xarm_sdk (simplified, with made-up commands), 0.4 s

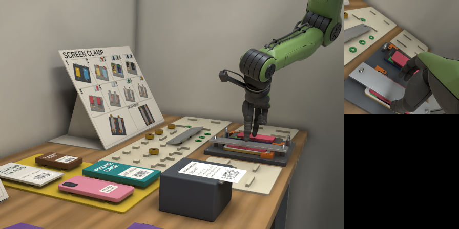R 127 -341 61, 5 -2 -100, -84 -54 -3, 54, tips 15 12 124, 24 81 125, 6 81 125, -10 41 66. Base. Camera 996 449 345, -59 -78 -20, -80 60 4
arm.set_servo_cartesian([126.8, -341.0, 61.3, -178.6, -2.6, -57.5])
arm.set_gripper_position(479)
arm.move_thumb(15.0, 12.1, 124.4)
arm.move_index(23.7, 81.1, 125.4)
arm.move_middle(6.5, 81.4, 124.9)
arm.move_ring(-9.9, 40.6, 65.7)
base.move(0.0, 0.0, 0.0)

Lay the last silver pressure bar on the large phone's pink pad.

arm.set_servo_cartesian([151.3, -361.8, 81.9, -175.7, -2.5, -42.9])
arm.set_gripper_position(472)
arm.move_thumb(15.0, 12.4, 124.4)
arm.move_index(23.7, 81.3, 125.4)
arm.move_middle(6.5, 80.7, 124.9)
arm.move_ring(-9.9, 40.6, 65.8)
